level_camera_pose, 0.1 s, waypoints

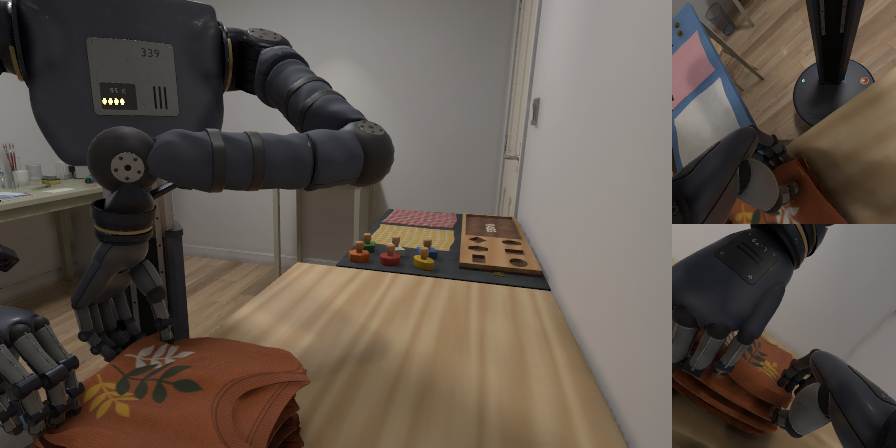R -266 269 346, 45 88 -13, 85 -47 -25, 27, tips 15 26 124, 21 68 125, 4 68 125, -13 68 122, -28 71 109. L -223 266 476, 45 88 -14, 84 -47 -26, 27, tips 14 -26 124, 21 -68 125, 4 -68 125, -13 -68 122, -27 -70 109. Base. Camera 355, 0 24 97, 100 -1 0
R433567337545588487585453475027t500500500i500500500m500500500r500500500l500500500 L444566369545588486584453474027t500500500i500500500m500500500r500500500l500500500 B500500500

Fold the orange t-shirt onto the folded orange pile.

R433567337544589487585454474032t500496500i500504500m500504500r500504500l500504500 L444566369544589486585454474032t501503500i500497500m500497500r500496500l500497500 B500500499
